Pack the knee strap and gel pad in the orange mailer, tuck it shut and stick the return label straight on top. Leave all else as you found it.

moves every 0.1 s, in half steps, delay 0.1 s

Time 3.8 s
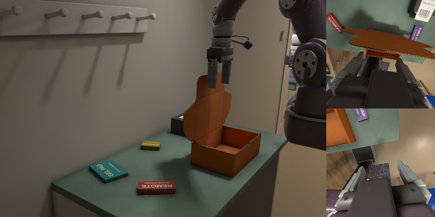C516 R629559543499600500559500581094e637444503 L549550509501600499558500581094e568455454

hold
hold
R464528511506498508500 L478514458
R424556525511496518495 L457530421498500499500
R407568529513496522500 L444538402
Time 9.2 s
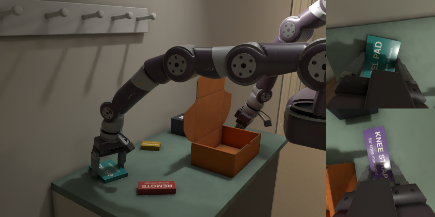C516 R579619560466591522554500584056e615503523 L455620481488598517580500561084e513523445

hold
hold
R503498497 L504496498
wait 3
R517460504500496500500 L518456494500510500500
R535424511500488500500 L537416487500524500500
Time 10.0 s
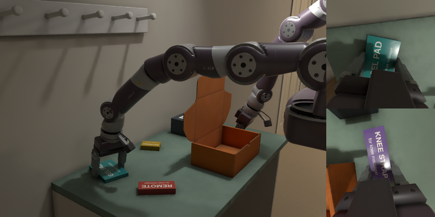C516 R579619559466592521554500584056e616500523 L456619481488598516580500560084e513519445

R560418519500476500500 L565408476500540500500
R578436519500466500500 L588432467498554499500
R587454511500454500500 L599454464498564499500
R585462499498446499500 L603466459500566497500
R566464475500440497500e539456546 L605476453498566496500e509460489
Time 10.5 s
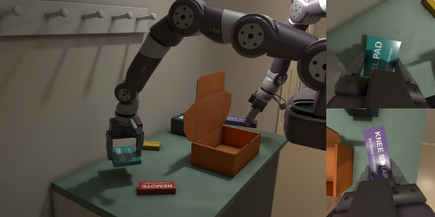C516 R596602564460591511527500596056e629484532 L475602474494598521598501520084e517489442

R544462451500440497500 L605480448497564497500e522444480
R518460429498438499500 L606480443498562499500e522448480
R501460419498442499500 L608480445500558497500e523450483
R495474444500462500500 L610482454500554497500e528460489
R497488476 L614484468498550499500e536462501
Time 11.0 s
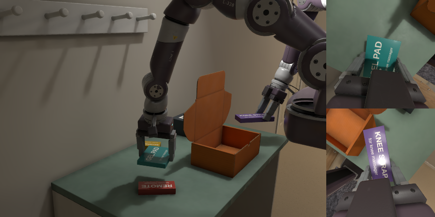C516 R603592550461592491476500597056e631473532 L502597462506598520594501466084e524476437

L612486498498540499500e542470522
L607488528498532499500e544478540
R503500500 L598492555500522497500
L588494572500512497500
L576494583
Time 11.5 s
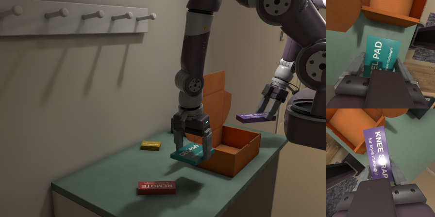C516 R603592549461592489473500596056e631473532 L528594467512598516581500441084e537471448

L571494589503502500500
L566494593
L564496594
L563496596
L560496599501498498500
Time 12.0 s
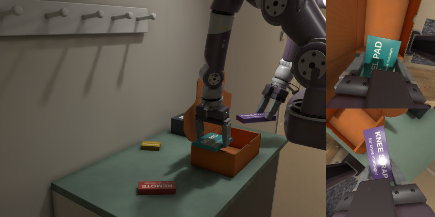C516 R603592549461592489473500596056e631473531 L546594491512598516580500440084e552472464

L560496599503496500500
L557494593
L537494558
L515496523
hold
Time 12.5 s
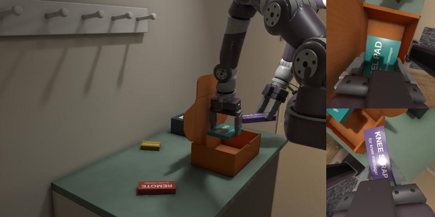C516 R603592549461591489473500596056e631473531 L559594511511598516581500441084e562475472

hold
hold
hold
L508526496
L514554496
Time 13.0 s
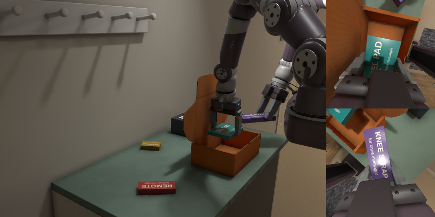C516 R603592549461592489473500596056e631473531 L559594511512598517581500441084e562476473

L510572495
L503574497
L500570497
L500562497
L500546497
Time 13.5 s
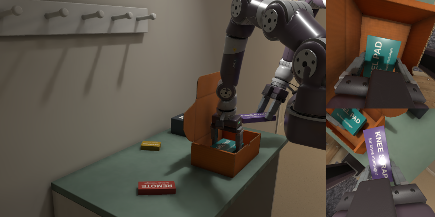C516 R603592549461592489473500596056e631473531 L561613511512598517581500441084e560492479

L500530497500500500510
L500514497
hold
hold
hold
hold
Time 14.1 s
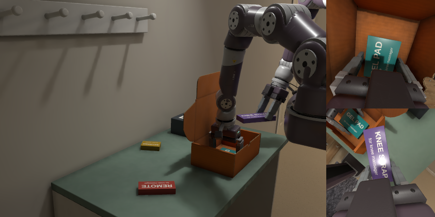C516 R603592549461592489473500596056e631473531 L561619511512598517581500441094e560496480

hold
hold
L498500496
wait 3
L501476496
R495498493500496500500 L501452496
R469498471500482500500 L497420495
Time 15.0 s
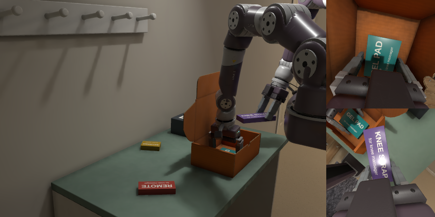C516 R603592549461592489473500596056e631473531 L560616511512598517581500441094e560492479

R443498449500468500500 L493402486500500500493
R427496438499460502500 L485394471499500502500
R424496435500458503500 L478400455495500503490
R425498436500458503500 L467414437492500504500
R427498438499458502500 L458428422490500505486
